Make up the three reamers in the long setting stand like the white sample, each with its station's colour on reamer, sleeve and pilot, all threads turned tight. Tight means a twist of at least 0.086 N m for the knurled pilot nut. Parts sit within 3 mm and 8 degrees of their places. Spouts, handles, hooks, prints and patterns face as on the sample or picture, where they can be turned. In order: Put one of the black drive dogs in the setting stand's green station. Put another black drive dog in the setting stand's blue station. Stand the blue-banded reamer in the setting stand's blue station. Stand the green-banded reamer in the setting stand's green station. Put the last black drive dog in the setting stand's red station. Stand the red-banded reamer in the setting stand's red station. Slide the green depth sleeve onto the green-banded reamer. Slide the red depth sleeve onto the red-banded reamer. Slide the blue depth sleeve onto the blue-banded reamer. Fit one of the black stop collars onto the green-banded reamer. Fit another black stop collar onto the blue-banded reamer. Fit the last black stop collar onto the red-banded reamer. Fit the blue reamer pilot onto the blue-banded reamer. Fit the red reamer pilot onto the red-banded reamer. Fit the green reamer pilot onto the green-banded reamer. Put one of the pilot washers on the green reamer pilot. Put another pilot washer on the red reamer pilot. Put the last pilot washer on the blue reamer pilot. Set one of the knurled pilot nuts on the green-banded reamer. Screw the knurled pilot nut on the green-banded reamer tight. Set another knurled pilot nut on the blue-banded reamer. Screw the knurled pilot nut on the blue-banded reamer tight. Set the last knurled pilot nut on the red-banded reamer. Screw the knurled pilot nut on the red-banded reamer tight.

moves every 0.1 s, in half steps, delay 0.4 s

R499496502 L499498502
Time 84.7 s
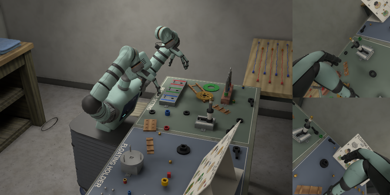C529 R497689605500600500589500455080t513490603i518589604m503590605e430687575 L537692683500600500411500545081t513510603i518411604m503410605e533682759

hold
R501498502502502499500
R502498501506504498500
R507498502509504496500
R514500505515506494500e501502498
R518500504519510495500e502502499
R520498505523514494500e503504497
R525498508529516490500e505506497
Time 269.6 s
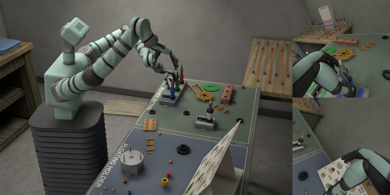C529 R514645577500600500600500491080t513490603i518589604m503590605e437650571 L530726703525587457414500450030t512490604i513432605m505463562e457665769

L533484436
L543498418
L545510412499498498500
L542534417
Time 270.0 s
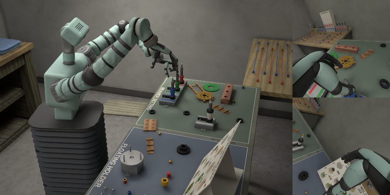C529 R513645577500600500600500491080t513490603i518589604m503590605e437650571 L531713701525587457414500450035t513493605i513428605m505463562e456659767

L536562431
L520586458e530552440
L508600483
L501602498
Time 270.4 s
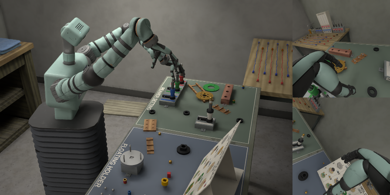C529 R514645577500600500600500491080t513490603i518589604m503590605e437650571 L541713683525587457414500449036t513494605i513427605m505463562e467662747

L497596503
L497574503
L497548503
L496522501
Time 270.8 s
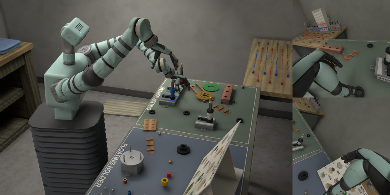C529 R513645577500600500600500491080t513490603i518589604m503590605e437650571 L546733674525587457414500449036t513494605i513427605m505463562e472674738

hold
hold
hold
hold
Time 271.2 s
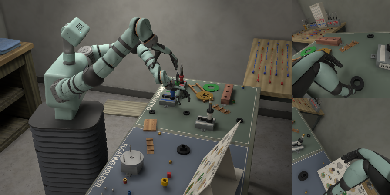C529 R514645577500600500600500491080t513490603i518589604m503590605e437650571 L546747674526587457414500449036t513494605i513427605m505463562e473681737

L501508498t500497500i500503500
L504520493
L505528488t500492500i500507500m500500498e505522472
L506532484t500499500i500501500m500500501
L507530486t500495500i500505500m500501500
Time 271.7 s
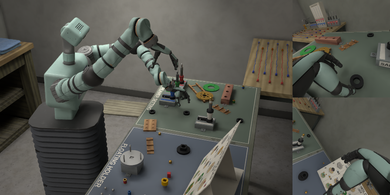C529 R513645577500600500600500491080t513490603i518589604m503590605e437650571 L546748674526586457414500449036t513494605i513427605m505463562e474682737

L505526488t500501500i500499500m500500501
L504520491
L502512493
hold
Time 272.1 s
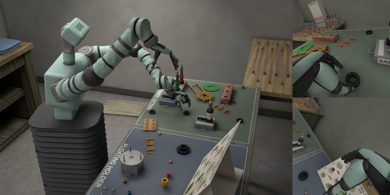C529 R514645577500600500600500491080t513490603i518589604m503590605e437650571 L548755671525587457414500449029t513489605i513432605m505463562e474687732

hold
Lt500497500i500503500
Lt500495500i500505500
hold
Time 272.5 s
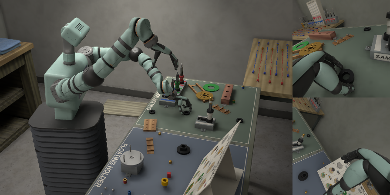C529 R513645577500600500600500491080t513490603i518589604m503590605e437650571 L549759669526587457414500449030t513490605i513432605m505463562e474691729

Lt500495500i500505500
Lt500496500i500505500
Lt500496500i500505500
Lt500498499i500503499
Lt500493499i500507499m500500498
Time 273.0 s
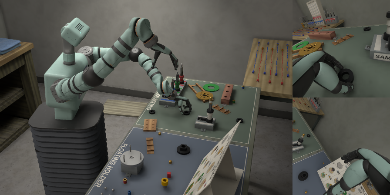C529 R513645577500600500600500491080t513490603i518589604m503590605e437650571 L549759669526586457414500449024t513486605i513436605m505463562e474691729

Lt501489498i501510498m500500497
hold
Lt501488498i501511498m500500497
Lm500500497
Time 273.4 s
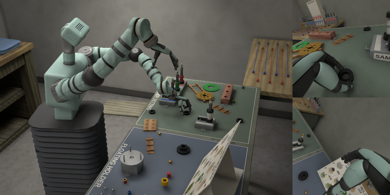C529 R513645577500600500600500491080t513490603i518589604m503590605e437650571 L549759669526586457414500449022t513485605i513438606m505463562e474691729

hold
Lm500500497
hold
hold
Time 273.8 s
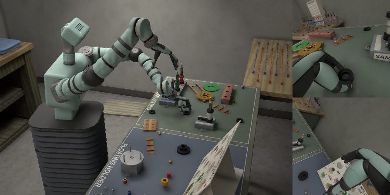C529 R514645577500600500600500491080t513490603i518589604m503590605e437650571 L549759669526586457414500449020t513484604i513439605m505463559e474691729

Lm500500498
L497498503
hold
Lm500499498
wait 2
L497484503
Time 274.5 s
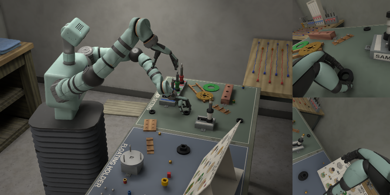C529 R513645577500600500600500491080t513490603i518589604m503590605e437650571 L549759669526586457414500449020t513484604i512439605m505463554e474691729

L497466503
L499442502
L497422503
L497412503e495448505
L496410501
L496410501
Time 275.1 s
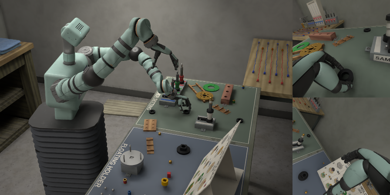C529 R514645577500600500600500491080t513490603i518589604m503590605e437650571 L549755669526586457414500449021t513484604i512439605m505462552e474687730

L498410501
L499410502
L497412505
L495412520e488462511
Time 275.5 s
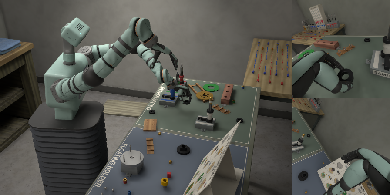C529 R513645577500600500600500491080t513490603i518589604m503590605e437651571 L549737669526586457414500449021t513484604i512439605m505462552e473675733

L493416537t500488498i502511498e484460527
L488436565e481466553
L484458589
L483478602
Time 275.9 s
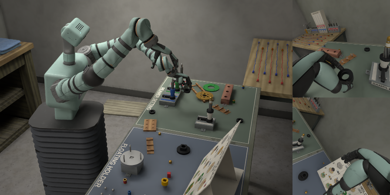C529 R514645577500600500600500491080t513490603i518589604m503590605e437651571 L549718670526586457414500449021t513484604i512439605m505462552e470666735

L484494605
L484500604
L483498602
L481496602
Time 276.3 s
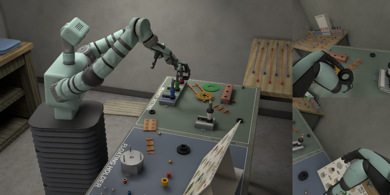C529 R513645577500600500600500491080t513490603i518589604m503590605e437650571 L547706682526586457414500449021t512484604i513439605m505462552e466660746

L481496600e459506565
L484498595e459506556
L487502584e465510547
L491522558e479514530
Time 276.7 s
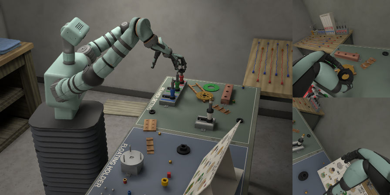C529 R514645578500600500600500491080t513490603i518589604m503590605e437650571 L544706704526586457414500449021t512484604i513439605m505462552e459661765

L494538531
L497528511
hold
hold
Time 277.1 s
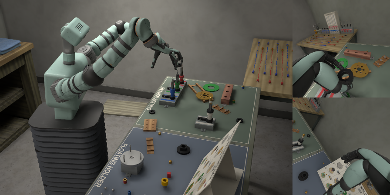C529 R513645578500600500600500491080t513490603i518589604m503590605e437650571 L540707727526586457414500449021t512484604i513439605m505462552e448663779

hold
hold
hold
L498496499
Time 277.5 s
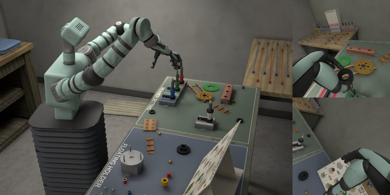C529 R514645578500600500600500491080t513490603i518589604m503590605e437650571 L540712729526586457414500449021t512484604i513439605m505462552e448665781

hold
hold
L498496499
Lt502489498
hold
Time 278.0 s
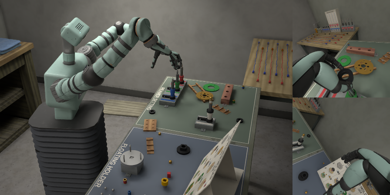C529 R514645578500600500600500491080t513490603i518589604m503590605e437650571 L540712729526586457414500449021t512484604i513439605m505462552e448665780

L498500499
L498506499
L498510499
L498510501
L496510501
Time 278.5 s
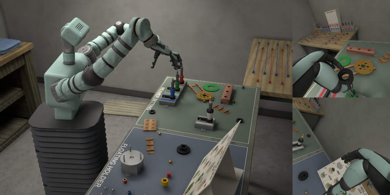C529 R513645578500600500600500491080t513490603i518589604m503590605e437650571 L540712729526586457414500449021t513484605i513439605m505462552e448665780

L496514499
L498518499
L498520501
L496520501
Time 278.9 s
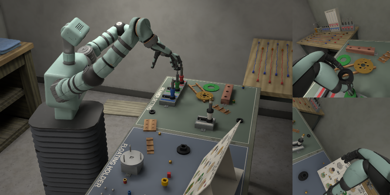C529 R514645578500600500600500491080t513490603i518589604m503590605e437650571 L540715729526586457414500449021t513484605i513439605m505462552e448666780

L496522501
L498520501
L498516501
L498518501
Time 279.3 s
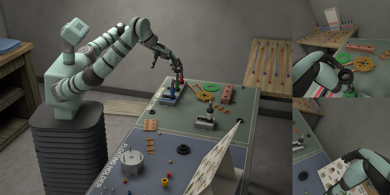C529 R514645578500600500600500491080t513490603i518589604m503590605e437650571 L540720729526586457414500449021t513484605i513439605m505462552e449668780

L498528499
L498536499
L498542499
L496538501
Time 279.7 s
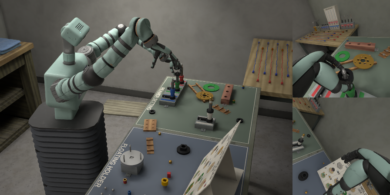C529 R514645578500600500600500491080t513490603i518589604m503590605e437650571 L540724729526586457414500449021t513484605i513439605m505462552e450669780

L496526501
L498512501
hold
hold
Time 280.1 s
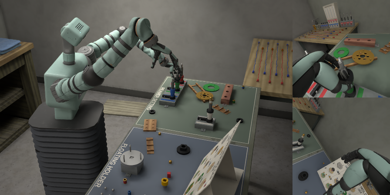C529 R514645578500600500600500491080t513490603i518589604m503590605e437650571 L540734729526587457414500449021t513484605i513439605m505462552e452674780

L496498499t501491499i500508499
Lt500497500i500503500e504494493
Lt500501500i500499500
Lt500502500
Lt500502500i501498500
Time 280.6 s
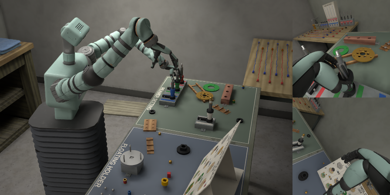C529 R513645578500600500600500491080t513490603i518589604m503590605e437650571 L540736729526586457414500449021t513484605i513439605m505462552e452675780

Lt500502500i500498500
Lt500505500i500494500m500500502
Lt500508500i500491500m500501505
Li500493500
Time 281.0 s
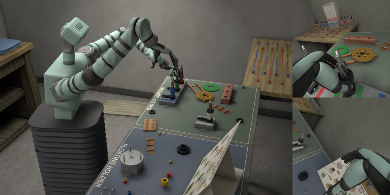C529 R513645578500600500600500491080t513490603i518589604m503590605e437650571 L540736729526586457414500449023t513485605i513437606m505462552e452674780

Lm500500505
Lm500500505
Lm500500505
L498494501
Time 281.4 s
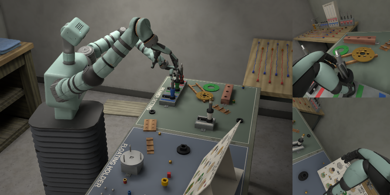C529 R514645578500600500600500491080t513490603i518589604m503590605e437650571 L540737729526586457414500449034t513492605i513429606m505463556e453674780

L498482501
L498466499
L498442499
L498420501
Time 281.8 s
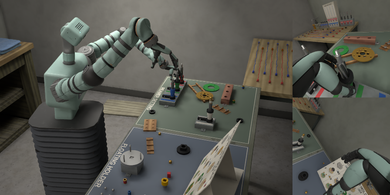C529 R514645578500600500600500491080t513490603i518589604m503590605e437650571 L540736729526586457414500449036t513494605i513428606m505463561e453674780

L498412501
L495418497500502500500
L487438489500506500500
L477458475500512500500
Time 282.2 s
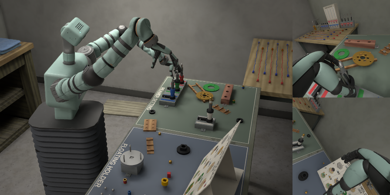C529 R514645578500600500600500491080t513490603i518589604m503590605e437650571 L540725729526586457414500449036t513494605i513428606m505463562e450670780

L464478456500522500500
L451492440500530500500
L445496434500534500500e498494499
L442498430500536500500e501494496
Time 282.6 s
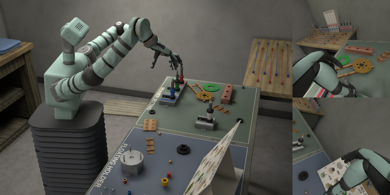C529 R513645578500600500600500491080t513490603i518589604m503590605e437650571 L538712727524586456412500452036t513494605i513428606m505463562e448665781

L442498428500536500500e505498495
L442496430498536501500e508500492
L443498432499536502500e510498489
L442498430501536502500
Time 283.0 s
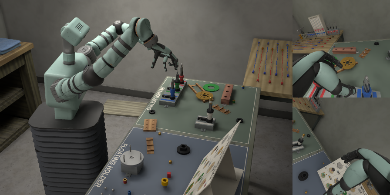C529 R513645578500600500600500491080t513490603i518589604m503590605e437651571 L526711712513587452403501476036t513494605i513428606m505463562e446664781

L442500430500536500500
L444510430498536501500
L450536437498532501500
L457562447500528500500
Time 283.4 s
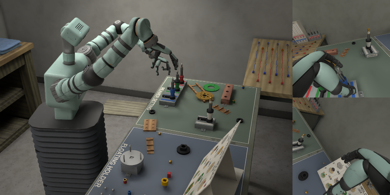C529 R513645578500600500600500491080t513490603i518589604m503590605e437651571 L515711698501587450400500499036t513494605i513428606m505463562e447663780

L471584468500518500500
L486598487
L495602497498502501500
L496596501
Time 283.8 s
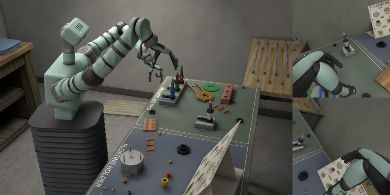C529 R513645577500600500600500491080t513490603i518589604m503590605e437651571 L503719682487587452404500527036t513494605i513428606m505463562e453666775

L497572503
L497546503
L496520501
L498504501
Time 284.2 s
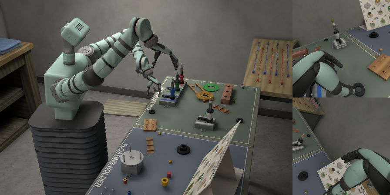C529 R514645578500600500600500491080t513490603i518589604m503590605e437651571 L501741680485586452405500530036t513494605i513428606m505463562e459680774

hold
hold
L497508495t500498500i500502500
L493518489t500496500i500503500
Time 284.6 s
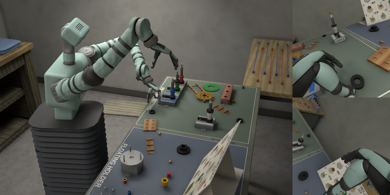C529 R513645577500600500600500491080t513490603i518589604m503590605e437650571 L501748681485586452405500530036t513494605i513428606m505463562e459685774

L490528484e512522484
L489532480t500499500
L489532482t500495500i500506500m500500499
L492528486t500500499i500501500m500501500
L493520489t500495499i500505499m500500499
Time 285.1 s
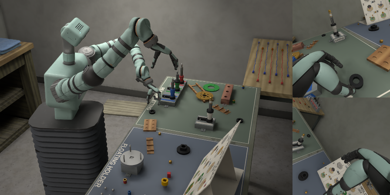C529 R513645577500600500600500491080t513490603i518589604m503590605e437651571 L501750680485586452405500530034t513493605i513429606m505463562e460687773

L496512493t500501500i500498500m500500501
L497504495
Li499497500
L496498501
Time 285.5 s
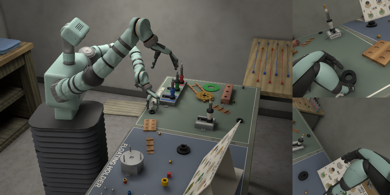C529 R514645577500600500600500491080t513490603i518589604m503590605e437650571 L499757676485586452405500530028t513489605i513434606m505463562e463693770

Lt500497500i500503500
Lt500495500i500505500
Lt500495500i500505500
Lt500495500i500505500
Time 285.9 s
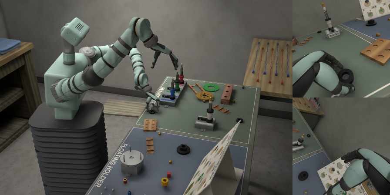C529 R513645577500600500600500491080t513490603i518589604m503590605e437650571 L499759674485586452405500530030t513490605i513432605m505463563e463696769

Lt500496500i500505500
Lt500499500i500501500
Lt500497499i501504499m500500499
Lt500492499i501508499m500500497
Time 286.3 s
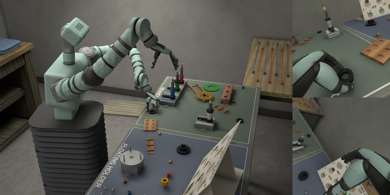C529 R513645577500600500600500491080t513490603i518589604m503590605e437650571 L499759674485586452405500530024t513486605i513436605m505463563e463696769

Lt500489498i501511498
Lt501489498m500500497
Lt501488498i501511498m500500497
hold
